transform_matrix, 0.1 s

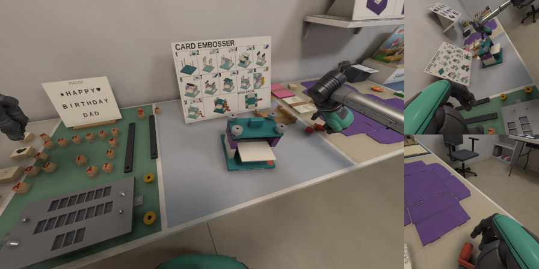R 591 -472 43, 49 -23 -84, -59 -79 -13, 37, tips 15 11 125, 15 83 125, 6 43 74, -10 40 66, -21 39 60. L 329 303 243, 8 -12 -99, -58 80 -15, 33, tips 16 -23 124, 23 -71 126, 6 -70 125, -10 -40 66, -21 -39 60. Base. Head 0 32. Camera 198 0 387, 69 0 -72, 0 -100 0
right matrix: 0.635 -0.594 0.494 0.591 -0.565 -0.793 -0.228 -0.472 0.527 -0.135 -0.839 0.043; gripper: 0.037; thumb: 0.015 0.011 0.125; index: 0.015 0.083 0.125; middle: 0.006 0.043 0.074; ring: -0.010 0.040 0.066; little: -0.021 0.039 0.060
left matrix: -0.812 -0.578 0.079 0.329 -0.584 0.802 -0.125 0.303 0.009 -0.148 -0.989 0.243; gripper: 0.033; thumb: 0.016 -0.023 0.124; index: 0.023 -0.071 0.126; middle: 0.006 -0.070 0.125; ring: -0.010 -0.040 0.066; little: -0.021 -0.039 0.060
base: 0.000 0.000 0.000
head: -0.001 0.553

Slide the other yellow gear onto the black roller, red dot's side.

right matrix: 0.634 -0.594 0.495 0.594 -0.565 -0.793 -0.227 -0.474 0.527 -0.136 -0.839 0.022; index: 0.015 0.082 0.125; middle: 0.006 0.044 0.074
left matrix: -0.812 -0.578 0.079 0.329 -0.584 0.802 -0.125 0.303 0.008 -0.148 -0.989 0.243; thumb: 0.015 -0.023 0.125; index: 0.024 -0.071 0.126; middle: 0.006 -0.070 0.126
head: 0.001 0.553
